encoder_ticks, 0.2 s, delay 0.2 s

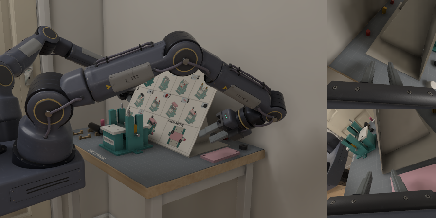R joints 31 59 -2 50 24 103 -101, 507 -338 75, -22 82 -53, 86 -9 -50, 44. L joints 23 62 25 60 6 59 -87, 642 151 60, 12 -72 -68, -96 -27 11, 29. Torso joints 502. Base. Camera -351 -1029 422, 67 70 -23, 72 -69 1
2405,2717,2023,2618,2322,3220,898,44,2311,2751,2338,2727,2113,2718,1060,29,502,0,0,2048

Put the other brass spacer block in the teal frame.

2405,2717,2023,2618,2322,3220,898,44,2240,2787,2330,2720,2122,2538,1115,29,502,0,0,2048
